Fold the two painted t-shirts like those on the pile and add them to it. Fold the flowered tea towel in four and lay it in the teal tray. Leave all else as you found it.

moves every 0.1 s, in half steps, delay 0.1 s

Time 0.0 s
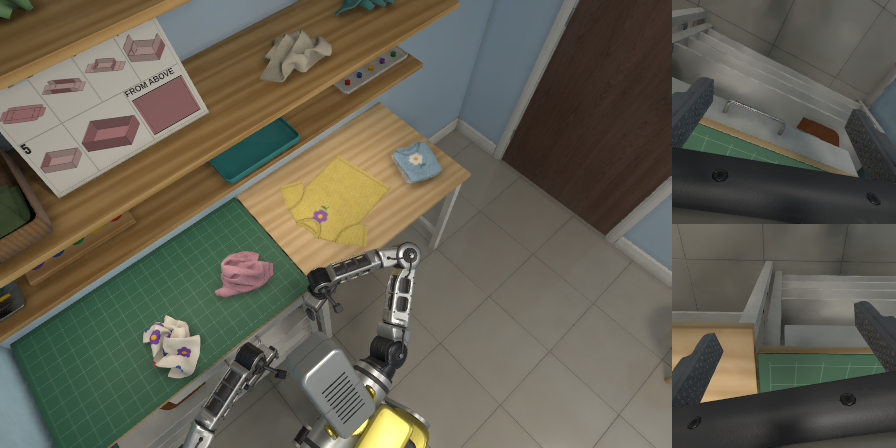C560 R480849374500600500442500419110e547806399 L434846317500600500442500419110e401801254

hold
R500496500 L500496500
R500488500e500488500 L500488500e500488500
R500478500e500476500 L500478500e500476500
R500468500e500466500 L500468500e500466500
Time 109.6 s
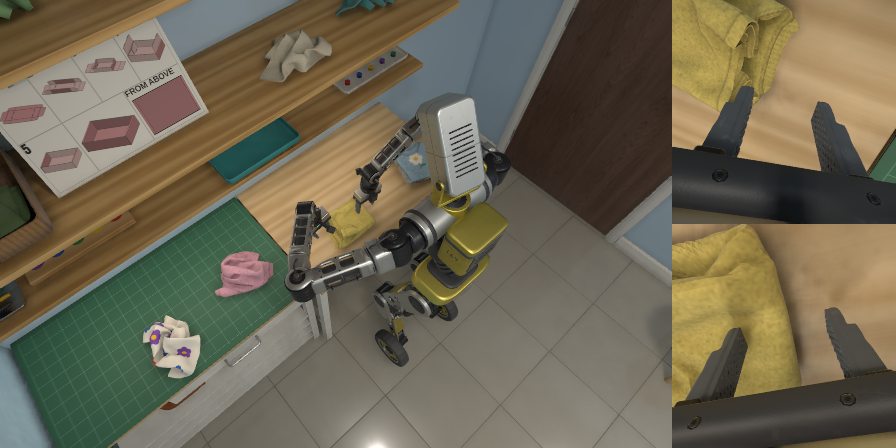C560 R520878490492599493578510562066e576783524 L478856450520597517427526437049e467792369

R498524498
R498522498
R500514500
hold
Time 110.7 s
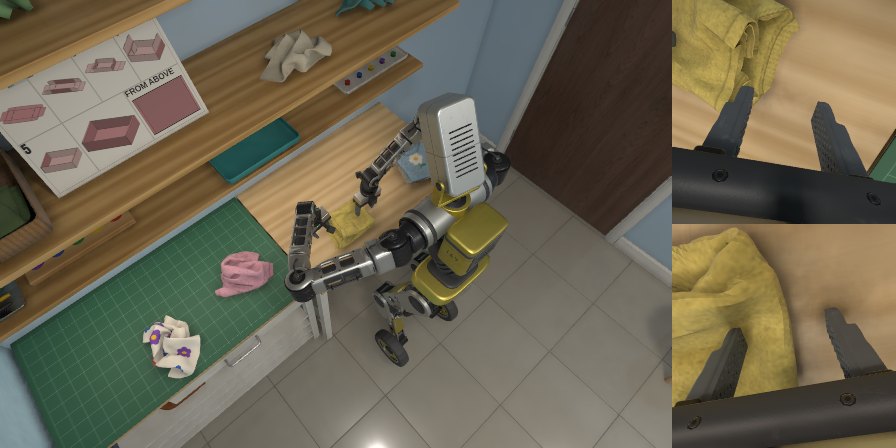C560 R520883489492599493578511562063e575787523 L478856450520596517427526437049e467792369

R497502495
R497500495500500500489
R494500497
R494502497500502500490
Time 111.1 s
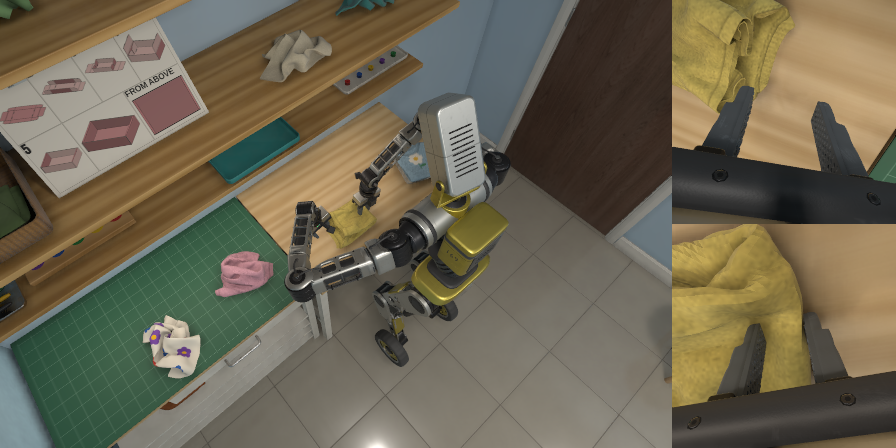C560 R519883489492599493578511562033e575788523 L478856450520596517427526437049e467792369

R495502495
R497502495500500500490
R495502495500500500490
R496504497500500498493
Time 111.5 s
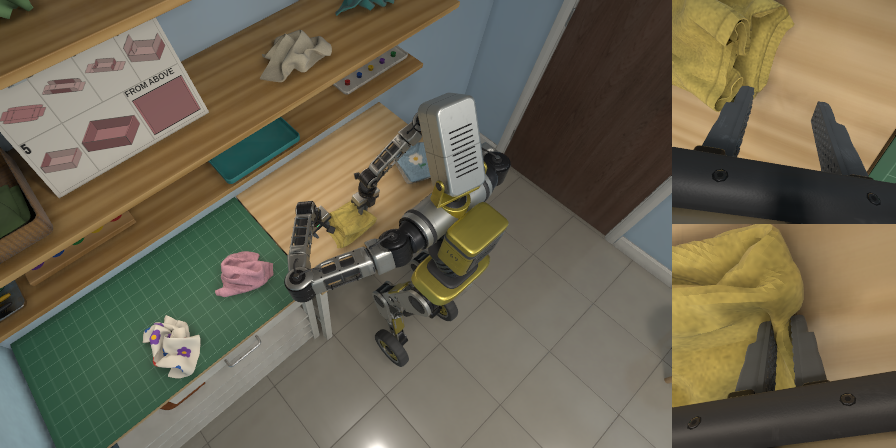C560 R518883488491599493578511561014e574788522 L478856450520596517427526437049e467792369

R497504495500500498493
R497504495
hold
hold
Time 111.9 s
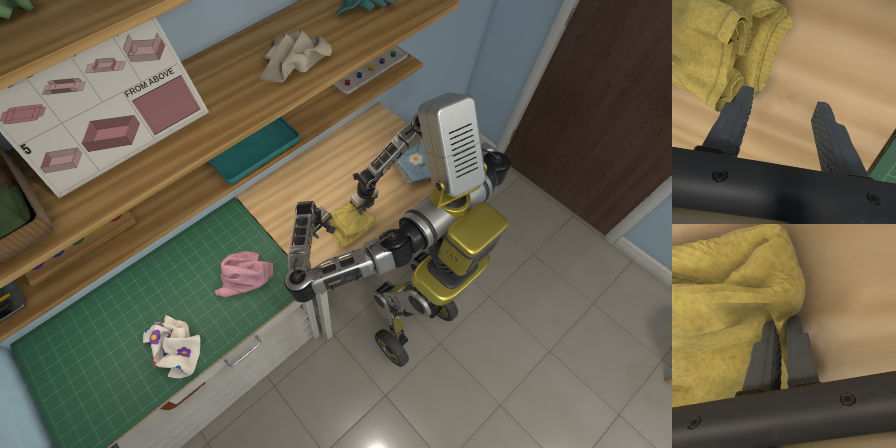C560 R517883487492599493578510561007e573788521 L478856450520597517427526437049e467792369

R500504498
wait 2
R499484496497500506500
R499464496492500509500
R496454497490500511500
R496454497490498511500
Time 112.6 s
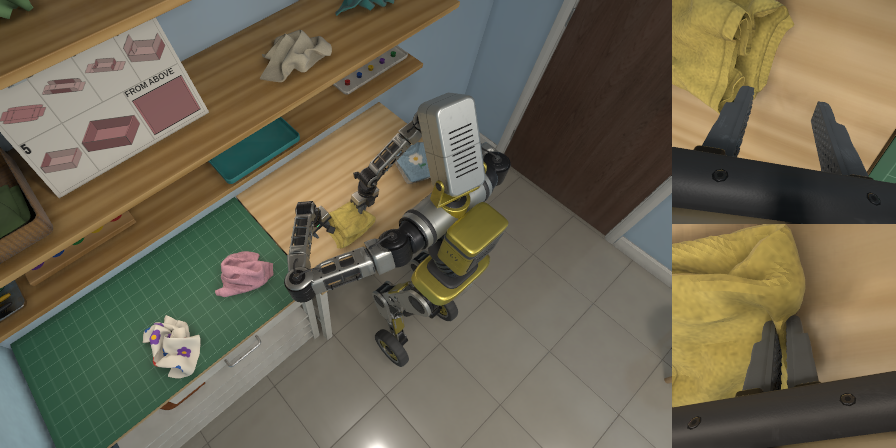C560 R517880487489599491578514561007e575786523 L478856450520596517427526437049e467792369

R496452497
R496454497500498502500
R497454495
R499454496500498500500e502470500
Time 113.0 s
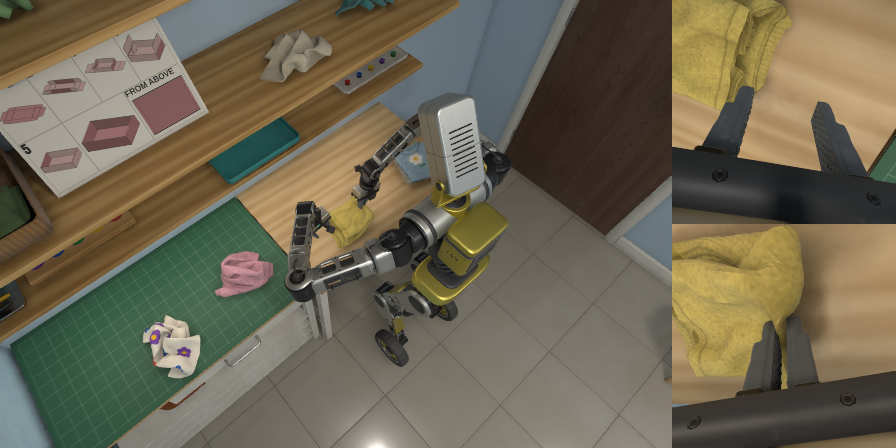C560 R516869486484598487576521561007e579781526 L478856450520596517427526437049e467792369

R496454497e504468501
R496456497500498500500e504474501
R498456498500496500500e506474501
R498454498
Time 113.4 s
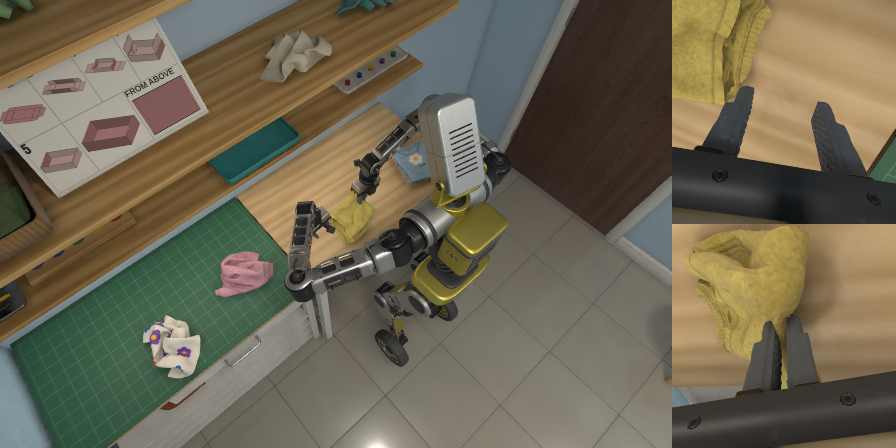C560 R515860485484598487576521562007e580775527 L478856450520596517427526437049e467792369

R500450500503494496500
R503446505507490493500
R505446505507488493500
R507448505507488493500
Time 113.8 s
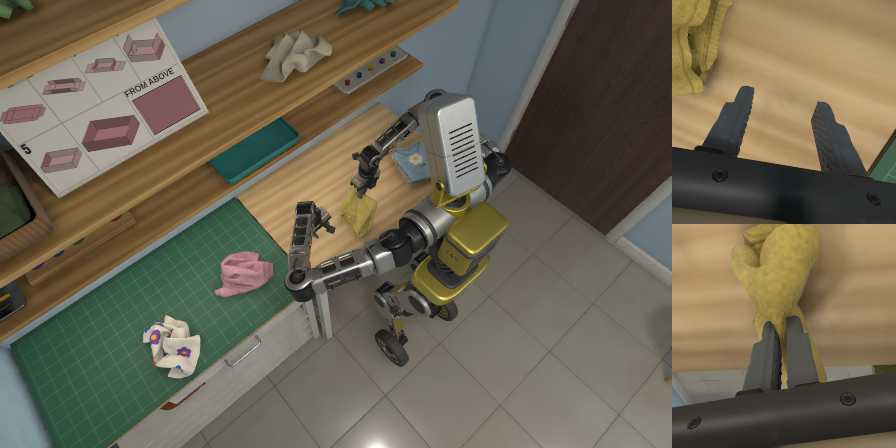C560 R515849486487598489573517566007e581768526 L478856450520596517427526437049e467792369

R507446507507490493500
R507446505507490493500
R507446505507488493500
R505450505507488493500
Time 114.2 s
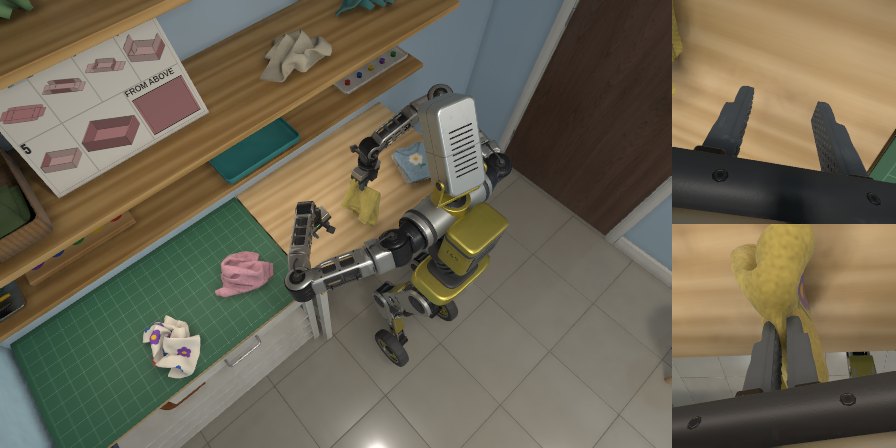C560 R517837487492599493568510573007e581761525 L478856450520596517427526437049e467792369

R504468503
R502490500502498498500
hold
hold
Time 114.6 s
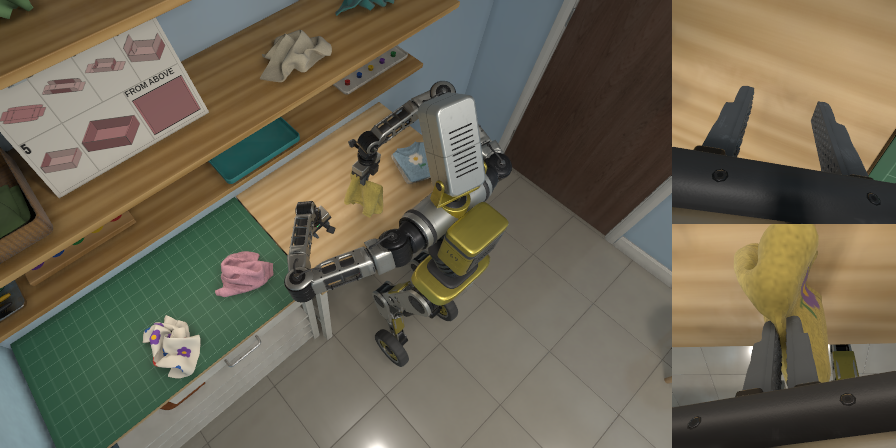C560 R518830488496600496564506577007e582757524 L478856450520596517427526437049e467792369

hold
hold
hold
hold
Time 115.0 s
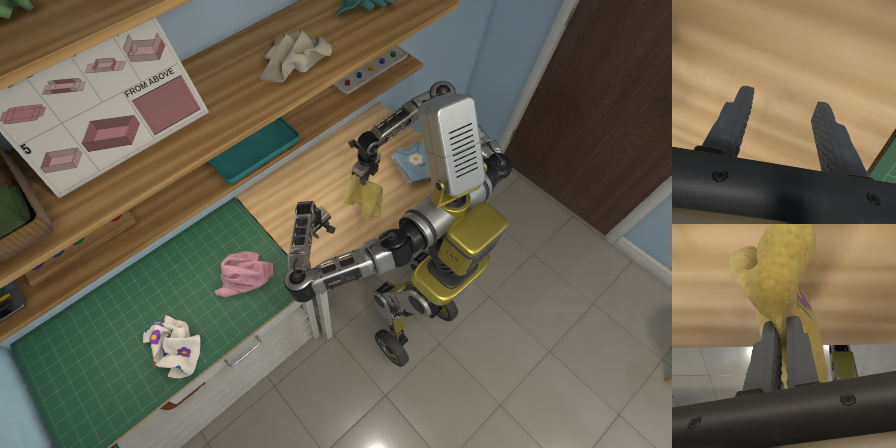C560 R518830488496600497564505577007e582757523 L478856450520596517427526437049e467792369

hold
hold
hold
hold
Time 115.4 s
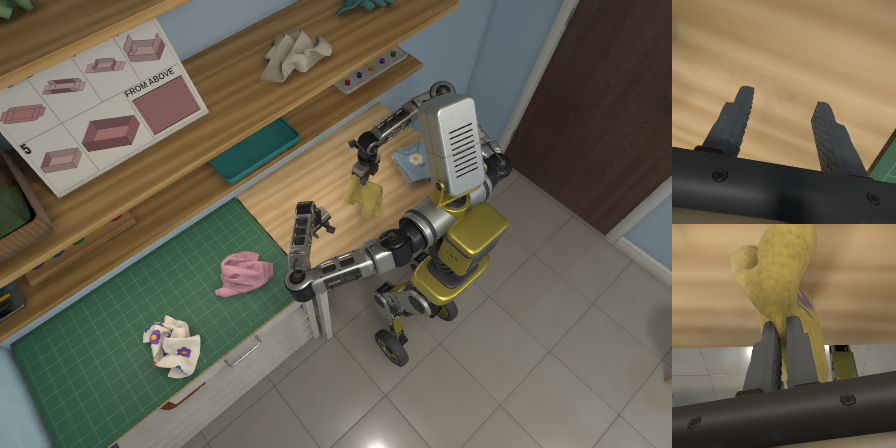C560 R518830488496600497564505577007e581757523 L478856450520596517427526437049e467792369

hold
hold
hold
hold
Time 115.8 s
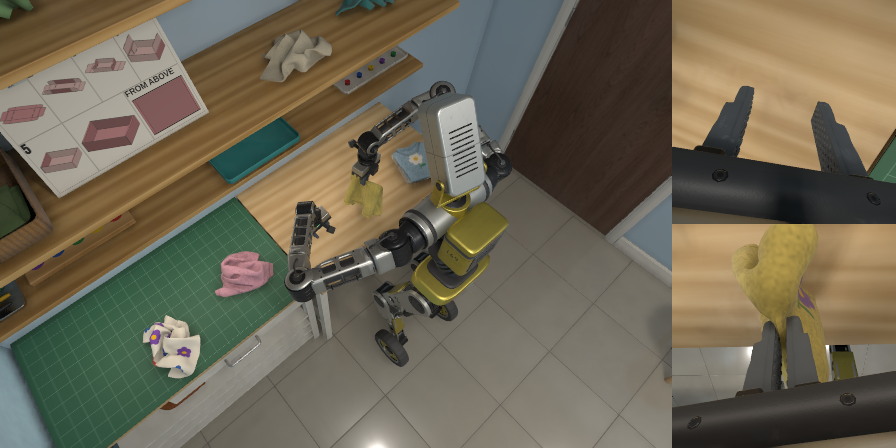C560 R518830488496600497564505577007e581757523 L478856450520596517427526437049e467792369

hold
hold
hold
hold
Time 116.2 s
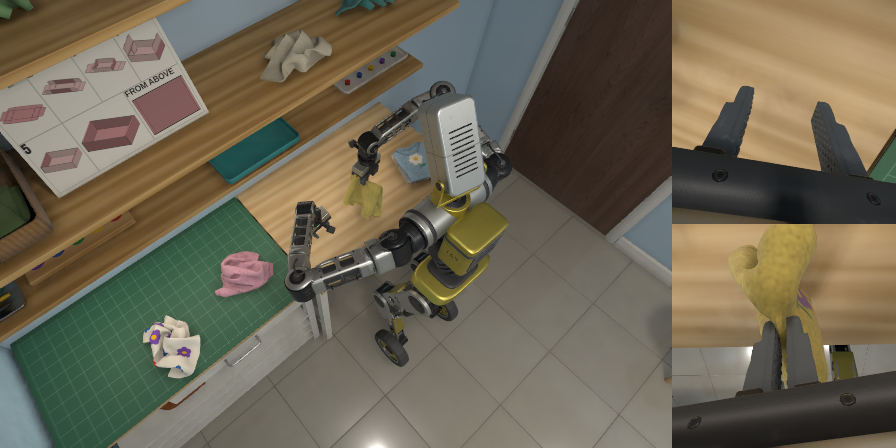C560 R518830488496600497564505577007e581757523 L478856450520596517427526437049e467792369

hold
hold
hold
hold
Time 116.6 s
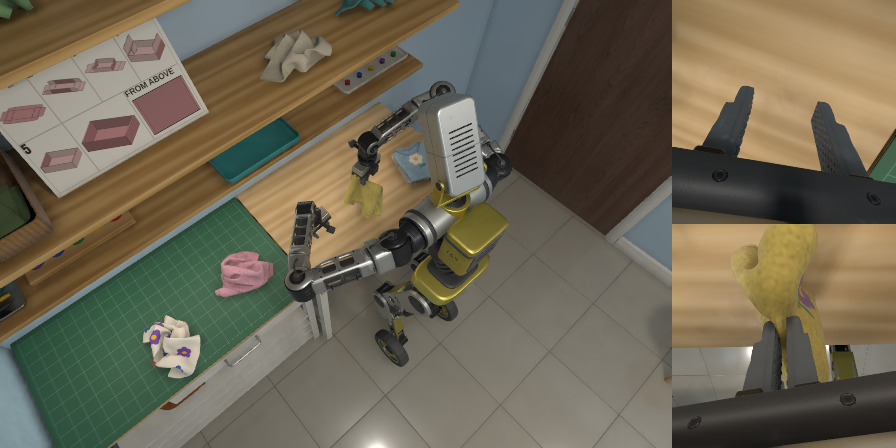C560 R518830488496600497564505577007e581757523 L478856450520596517427526437049e467792369

hold
hold
hold
hold
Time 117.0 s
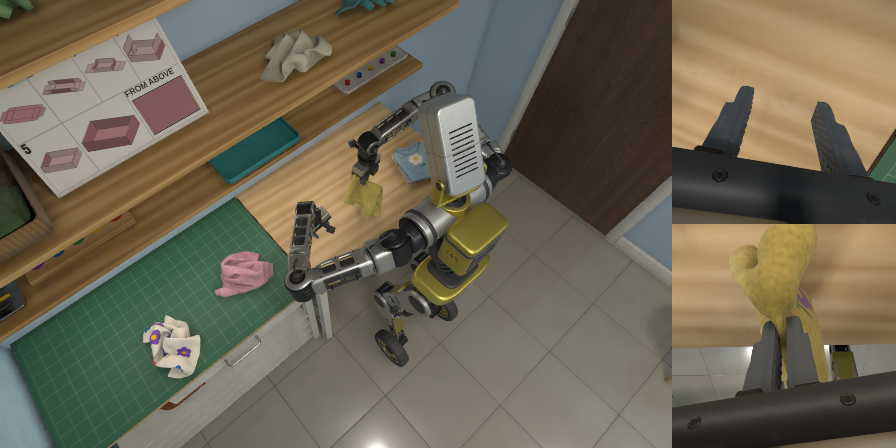C560 R518830488496600497564505577007e582757524 L478856450520596517427526437049e467792369

hold
hold
hold
hold
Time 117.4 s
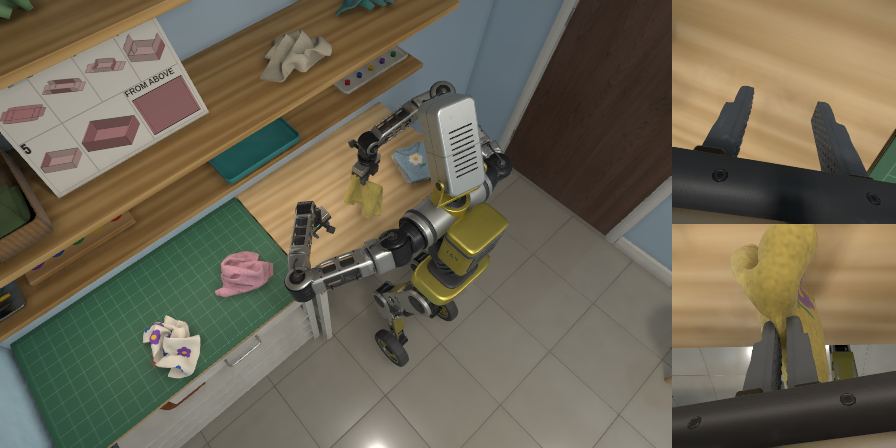C560 R518830488496600497564505577007e582757524 L478856450520596517427526437049e467792369

hold
hold
hold
hold
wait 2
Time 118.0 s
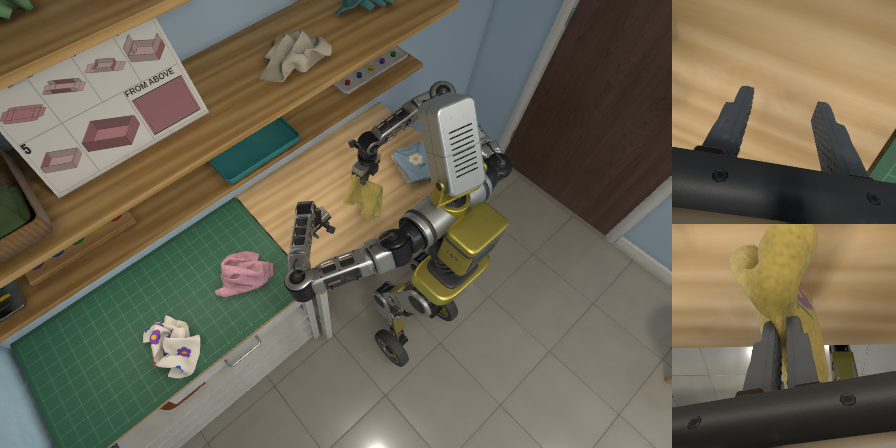C560 R518830488496600497564505577007e581757523 L478856450520596517427526437049e467792369

hold
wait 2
B493500500
B478500500
B463500500
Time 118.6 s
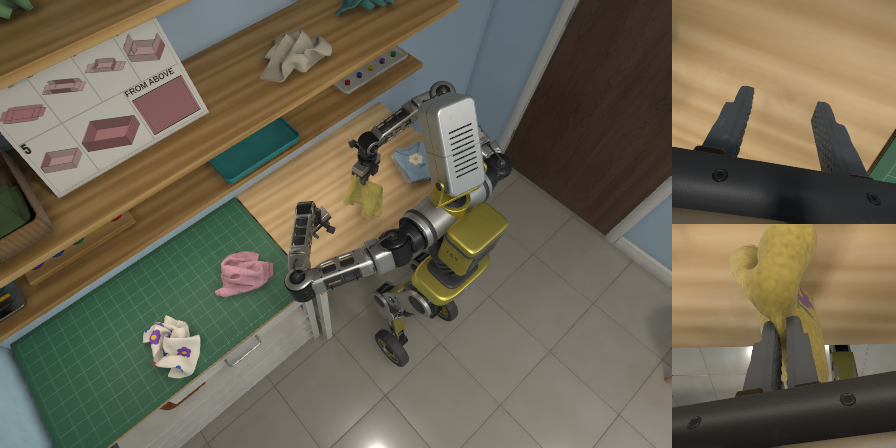C560 R518830487496600496564505577007e582757523 L478856450520596517427526437049e468792369

B452500500
B449500500
B455500500
B467500500
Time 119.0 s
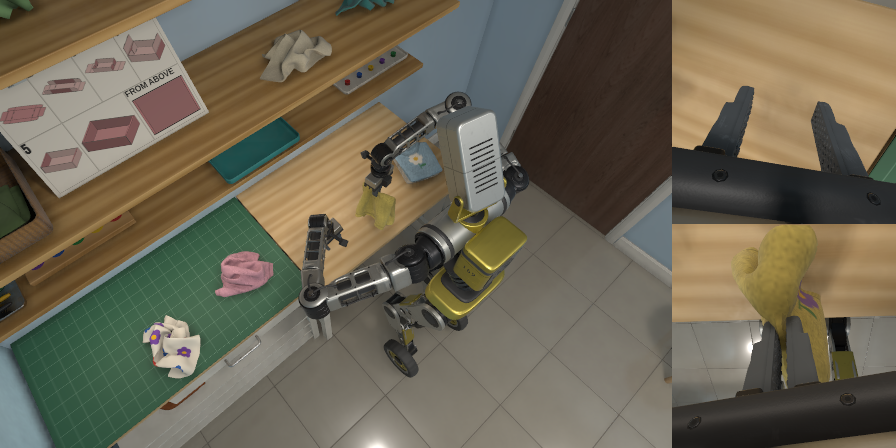C560 R531830473496600497564505577007e594757508 L491856435520596517427526437049e480792354

B483500500
L498502502
hold
hold
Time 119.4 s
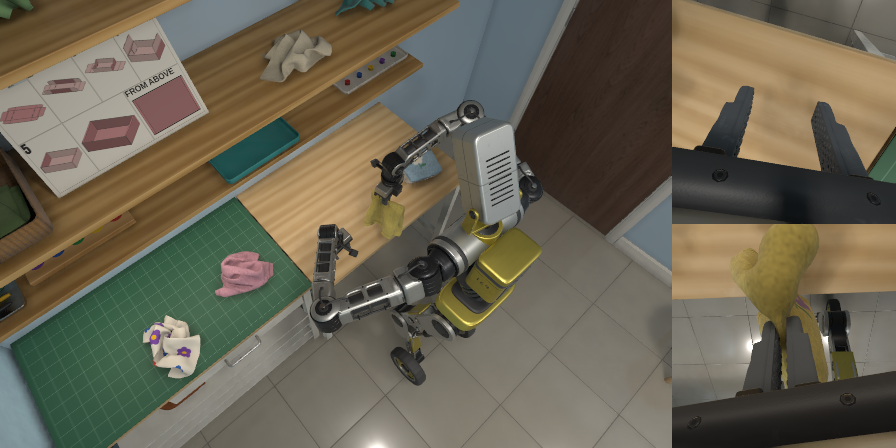C560 R537830465496600497564505577007e600757501 L497856427520596517427526437049e486792347

R500498498
hold
hold
hold
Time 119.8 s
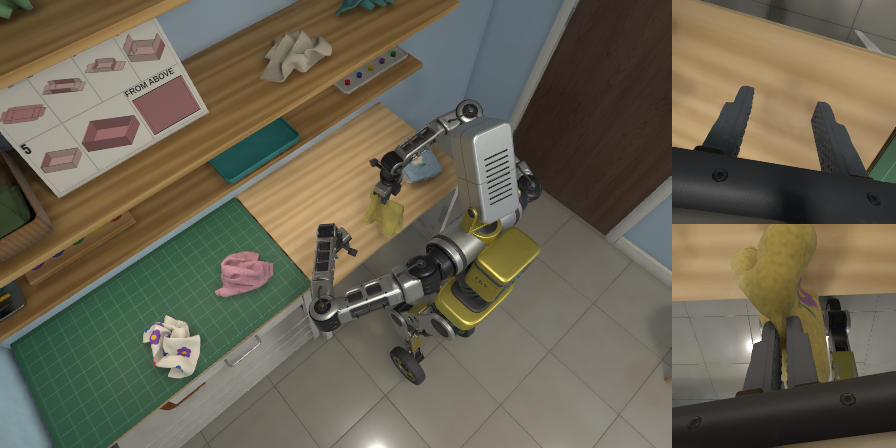C560 R536830466496600497564505577007e600757502 L496856428520596517427526437049e485792347

hold
hold
hold
hold
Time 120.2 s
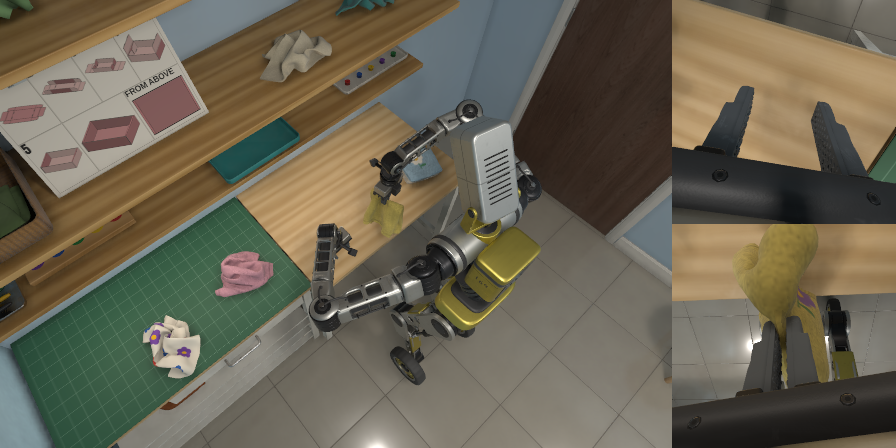C560 R536830466496600497564505577007e600757501 L496856428520596517427526437049e486792347

hold
hold
hold
hold
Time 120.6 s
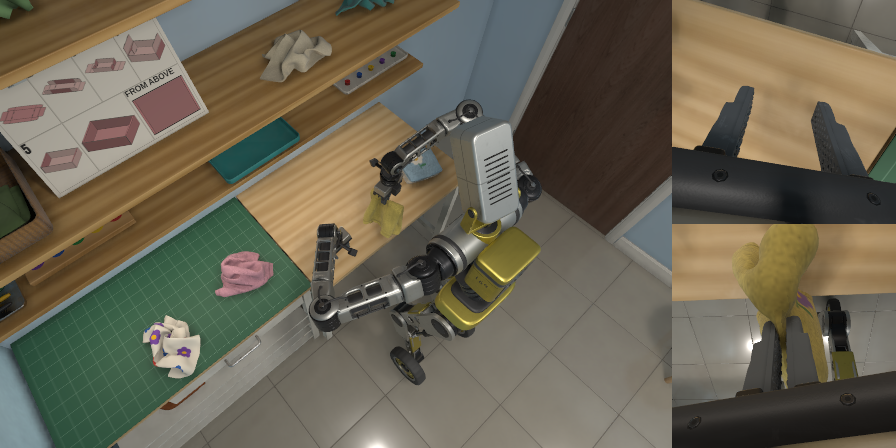C560 R536830466496600497564505577007e600757501 L496856428520596517427526437049e486792347

R512496526504490501500 L509498508505500493505
R524492554510482500500 L519494517512500486509
R528490565510478500500 L525492520515500482500
R526490563510478500500 L523492520515500482505
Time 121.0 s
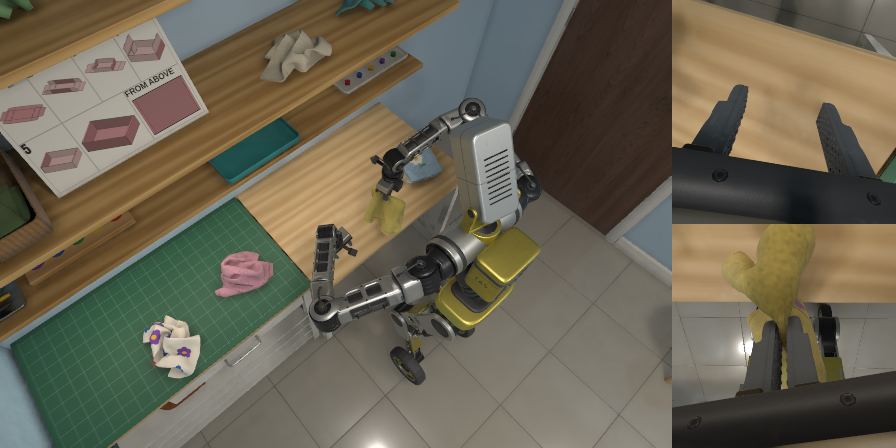C560 R538829470496600499560503580007e603757504 L498856429523595520428531438058e486792347

R526490563512478500500 L523494520515500482500
R526490565512478500500 L523494520515500482505
R526490565510478500500 L523492520515500482500
R526490563510478500500 L523492520515500482504
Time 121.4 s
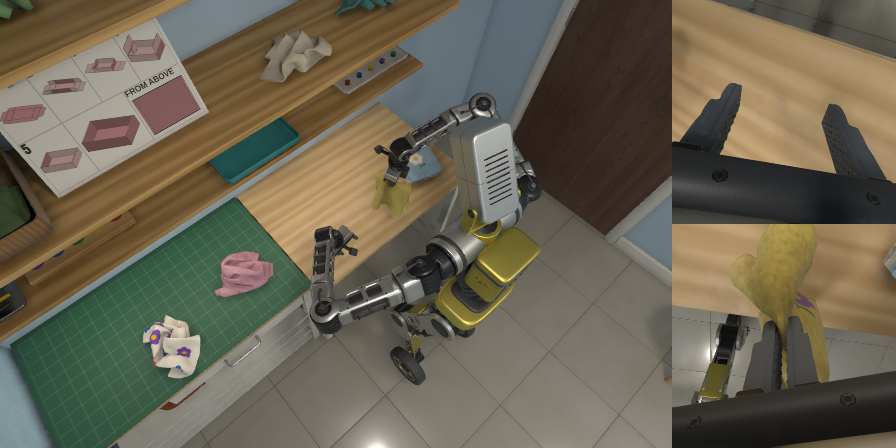C560 R545827485495600507544496590006e612756508 L503854434537587532434549443068e486793346

R526490563512480500500 L523492520515500482500
R526490563512480500500 L523492518515500482505
R524490563512478500500 L523492518515500484500
R524492563512478500500e541498509 L523492520515500484503
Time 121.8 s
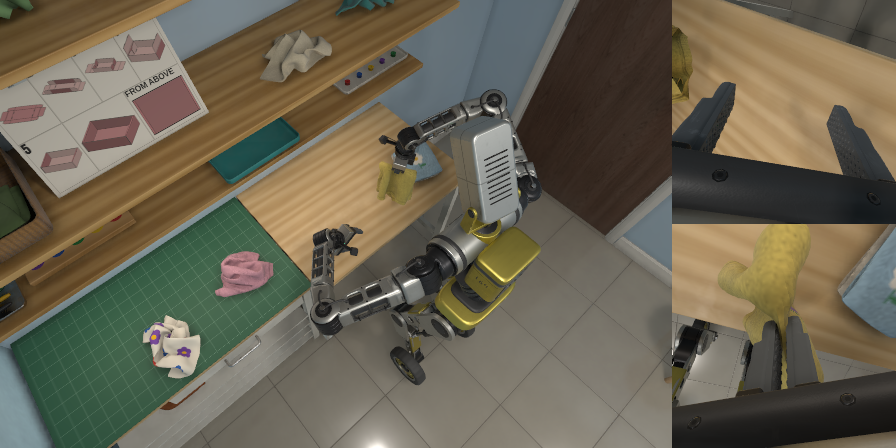C560 R550825499493599515529488595006e622756511 L509852438548578541441563450077e487794346

R522496562512480498500e536496506 L521492520512500486500
R520500562514484498500 L519494517510500487504
R520500562514484498500 L517496517510500489500
R520500562514484498500 L517496517510500489504
